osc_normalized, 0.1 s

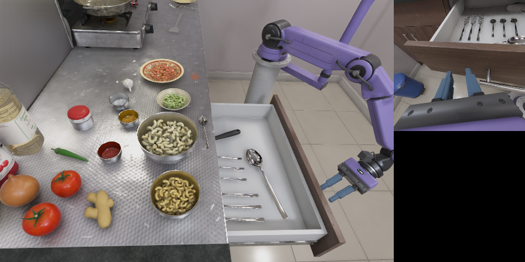R 297 497 66, 78 -25 -58, -31 -95 0, 31. Camera 847 453 669, -47 -49 -73, -76 64 6

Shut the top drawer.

[0.007, -0.007, -0.011, 0.000, 0.000, 0.000, 0.35]
